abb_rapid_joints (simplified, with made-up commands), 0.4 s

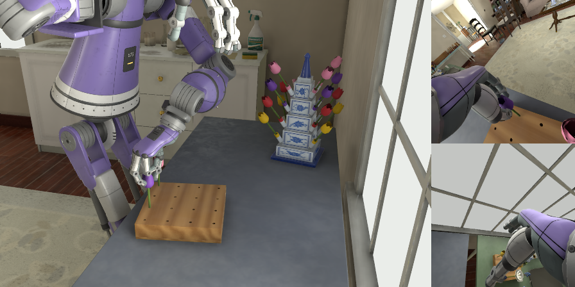R joints 105 64 -53 84 -115 92 -154, 538 -430 526, 0 0 -100, 97 -26 0, 96, tips 15 -12 123, 21 106 124, 4 106 125, -13 107 122. L joints 59 0 -80 87 63 -59 -34, 261 -223 128, -2 -7 -100, 34 94 -7, 23, tips 15 -28 125, 24 -66 126, 7 -65 126, -10 -40 64. Torso joints 495. Base. Camera 836 -944 622, -43 81 -40, 88 47 1
T_ROB_R: MoveAbsJ [104.9,63.8,-52.6,83.7,-114.9,92.4,-153.8], v10, fine, tool0;
T_ROB_R: g_MoveTo 96.0;
T_ROB_R: Set_thumb [14.9,-12.0,123.1];
T_ROB_R: Set_index [21.1,105.6,124.2];
T_ROB_R: Set_middle [3.9,106.3,125.3];
T_ROB_R: Set_ring [-12.6,106.7,121.6];
T_ROB_L: MoveAbsJ [58.7,0.2,-80.2,87.2,62.8,-58.8,-34.5], v10, fine, tool0;
T_ROB_L: g_MoveTo 22.5;
T_ROB_L: Set_thumb [15.3,-28.2,124.6];
T_ROB_L: Set_index [24.1,-66.1,125.9];
T_ROB_L: Set_middle [6.6,-65.4,125.7];
T_ROB_L: Set_ring [-9.9,-40.3,64.2];
Set_torso [495.1];
Set_base [0.0,0.0,0.0];

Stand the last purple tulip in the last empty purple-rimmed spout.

T_ROB_L: MoveAbsJ [61.3,0.2,-78.5,92.0,63.2,-62.8,-30.0], v100, fine, tool0;
T_ROB_L: g_MoveTo 19.5;
T_ROB_L: Set_thumb [15.3,-30.2,123.6];
T_ROB_L: Set_index [24.0,-64.7,125.8];
T_ROB_L: Set_middle [6.6,-64.0,125.5];
T_ROB_L: Set_ring [-9.9,-40.3,64.5];
Set_base [0.0,-0.1,0.0];
